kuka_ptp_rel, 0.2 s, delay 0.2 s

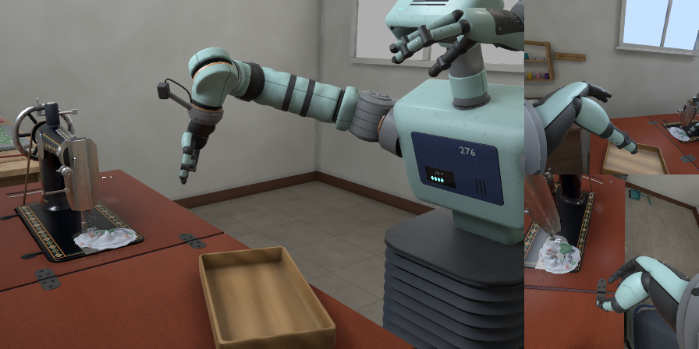R joints 116 73 -75 96 -140 134 -56, 620 -270 134, 44 23 -87, -42 -80 -43, 19, tips 13 17 104, 13 62 105, 5 36 62. L joints 83 86 -5 128 104 -79 116, 506 157 358, 31 -77 -56, -94 -17 -29, 81, tips 13 10 103, 18 -89 104, 3 -89 105. Torso joints 73. Camera 1015 551 390, -55 -79 -27, -82 58 -1

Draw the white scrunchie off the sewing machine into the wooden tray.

R: PTP_REL {A1 2.54, A2 -2.80, A3 -7.75, A4 -3.58, A5 -1.52, A6 -5.75, A7 -2.28}
R: GRIP(19.1)
